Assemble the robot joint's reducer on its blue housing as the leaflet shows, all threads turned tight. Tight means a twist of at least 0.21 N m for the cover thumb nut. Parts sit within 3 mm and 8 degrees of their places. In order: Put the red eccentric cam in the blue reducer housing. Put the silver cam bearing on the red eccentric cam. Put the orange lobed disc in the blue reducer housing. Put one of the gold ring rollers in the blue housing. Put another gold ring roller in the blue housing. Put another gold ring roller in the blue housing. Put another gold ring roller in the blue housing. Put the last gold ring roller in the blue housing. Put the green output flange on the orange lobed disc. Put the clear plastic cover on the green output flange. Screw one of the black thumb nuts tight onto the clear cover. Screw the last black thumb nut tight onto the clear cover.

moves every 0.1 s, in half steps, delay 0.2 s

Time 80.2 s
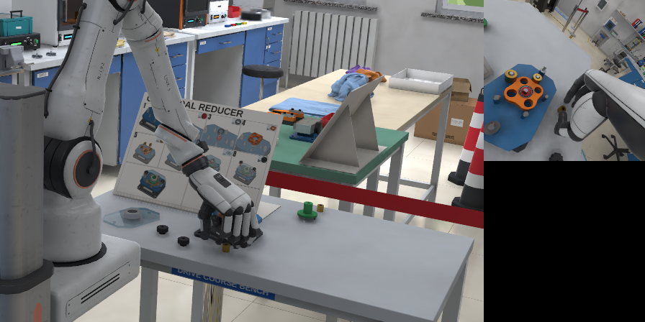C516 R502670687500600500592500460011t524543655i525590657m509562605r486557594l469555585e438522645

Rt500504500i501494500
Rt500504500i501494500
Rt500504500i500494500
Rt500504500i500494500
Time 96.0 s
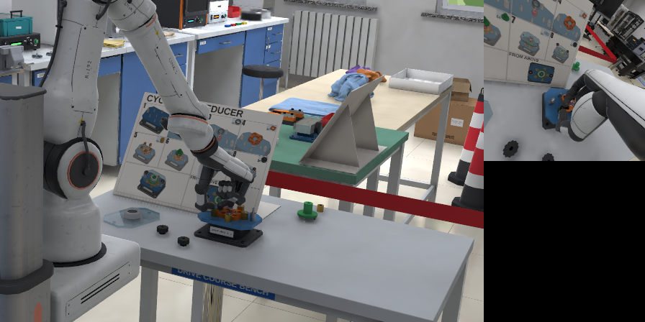C516 R495658712492599509580501560002t524548655i526580657m509564591r485561581l469559573e431518630

R498500499t501506497i501495498
R498498499t500503499i500498499
Rt500499500i500501500
hold
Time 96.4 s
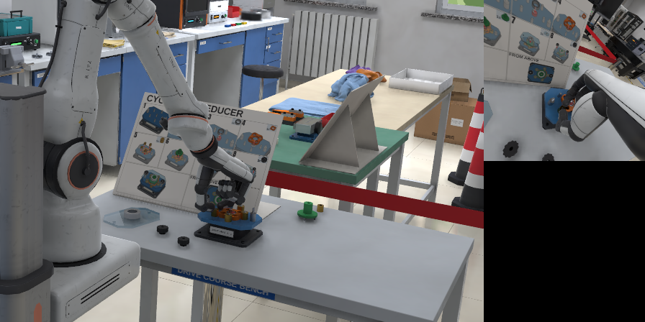C516 R495658712493599510580500559002t524548655i526580657m509564589r486561580l469559572e431518630

Rt501497500i500502500
Rt500496500i499506500m500499503r500499502l500499502
Rt500493500i499510500m500499508r500496505l501498505
Rt500497500m500499508r500497509l502496506
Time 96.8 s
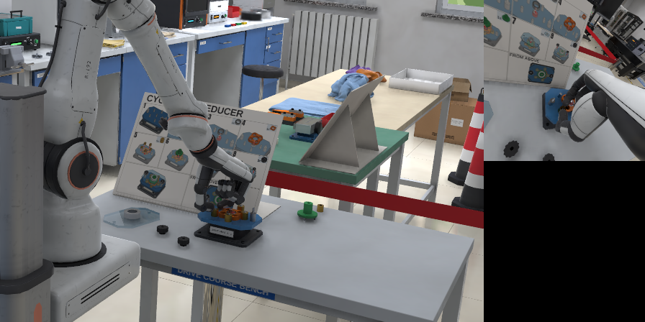C516 R494658713493599510580500560003t524547655i526580657m509564589r486561580l469559572e431518630

Rm499500509r500500506l501498507
Rm499500508r500500504
Rm500500507r500500503l500501504
R502494501t500496500i499505500m500500503r500500503l501500502
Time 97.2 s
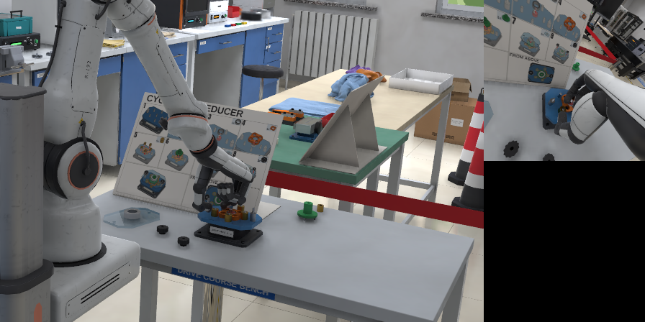C516 R494658713493599510580500559013t524542655i525590657m509562598r486558588l470556579e431518630

R502492501m500500502r500500503l501500502
Rr500500503l501499502
hold
Rr500499502
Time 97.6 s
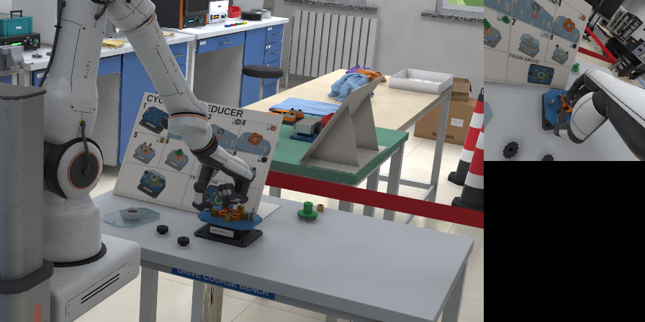C516 R495657713493599510580500560017t524540655i524595657m509562604r486558591l470556583e431518629

hold
hold
R500498500
R500494500499500498500
R500490500497500497500
